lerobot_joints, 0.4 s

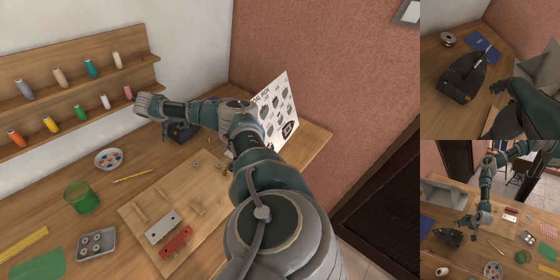R joints 58 58 -65 66 40 -93 109, 539 -544 133, -1 0 -100, -20 -98 1, 96, tips 15 -12 123, 24 106 124, 6 106 126, -10 40 66, -21 39 60. Torso joints 784. Base. Head -60 45. Camera 95 -76 709, 36 -61 -71, -86 -51 0
{"j1.pos": 57.6, "j2.pos": 57.9, "j3.pos": -64.7, "j4.pos": 65.8, "j5.pos": 40.4, "j6.pos": -93.1, "j7.pos": 108.8, "grip.pos": 100, "thumb_x.pos": 14.8, "thumb_y.pos": -12.4, "thumb_z.pos": 122.9, "index_x.pos": 23.8, "index_y.pos": 105.7, "index_z.pos": 124.3, "middle_x.pos": 6.0, "middle_y.pos": 106.5, "middle_z.pos": 125.6, "ring_x.pos": -9.7, "ring_y.pos": 40.2, "ring_z.pos": 66.0, "little_x.pos": -21.0, "little_y.pos": 38.7, "little_z.pos": 59.8, "t1.pos": 784.5, "forward.pos": 0.0, "left.pos": 0.0, "turn_left.pos": 0.0, "pan.pos": -59.5, "tilt.pos": 44.7}

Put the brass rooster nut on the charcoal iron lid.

{"j1.pos": 56.9, "j2.pos": 59.8, "j3.pos": -64.9, "j4.pos": 68.5, "j5.pos": 40.9, "j6.pos": -92.2, "j7.pos": 108.2, "grip.pos": 98, "thumb_x.pos": 14.8, "thumb_y.pos": -6.4, "thumb_z.pos": 124.9, "index_x.pos": 23.8, "index_y.pos": 96.7, "index_z.pos": 125.3, "middle_x.pos": 6.0, "middle_y.pos": 100.5, "middle_z.pos": 125.6, "ring_x.pos": -9.8, "ring_y.pos": 40.8, "ring_z.pos": 65.3, "little_x.pos": -20.8, "little_y.pos": 38.6, "little_z.pos": 59.8, "t1.pos": 784.5, "forward.pos": 0.0, "left.pos": 0.0, "turn_left.pos": 0.0, "pan.pos": -59.5, "tilt.pos": 44.7}
